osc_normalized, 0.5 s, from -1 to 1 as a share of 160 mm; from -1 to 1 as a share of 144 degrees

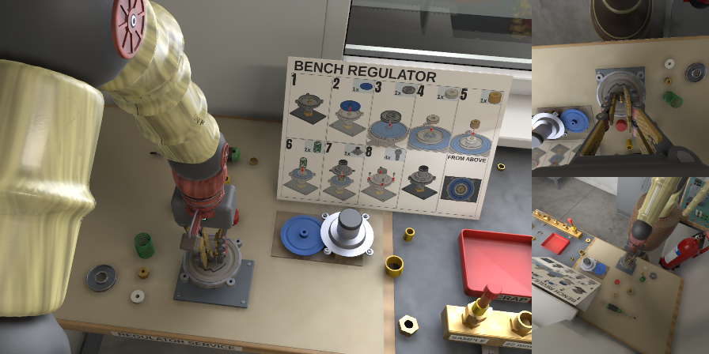R 443 -56 106, 0 0 -100, 6 100 0, 16. Camera -37 -179 950, 61 4 -79, 7 -100 1

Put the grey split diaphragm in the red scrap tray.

[0.003, 0.002, 0.170, 0.000, 0.000, 0.000, 0.86]
